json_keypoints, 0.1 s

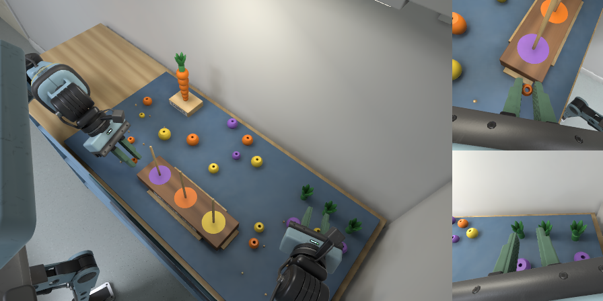R 762 -228 125, 72 55 -42, 60 -80 0, 28. L 441 144 68, 35 -48 -80, -79 -61 1, 17. Base. Camera 449 -342 774, 27 47 -84, 88 -47 3
{"right": {"points": [675.0, -293.9, 175.3, 747.4, -209.1, 124.7, 776.1, -247.3, 124.6]}, "left": {"points": [398.9, 202.0, 164.4, 426.8, 133.1, 68.4, 456.1, 155.6, 67.9]}, "base": [0.0, 0.0, 0.000]}

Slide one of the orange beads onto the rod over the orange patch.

{"right": {"points": [690.6, -289.8, 182.2, 766.1, -216.3, 119.9, 790.7, -257.3, 119.8]}, "left": {"points": [385.0, 171.3, 189.8, 420.6, 106.7, 93.5, 446.5, 130.9, 93.3]}, "base": [0.1, -0.2, 0.000]}
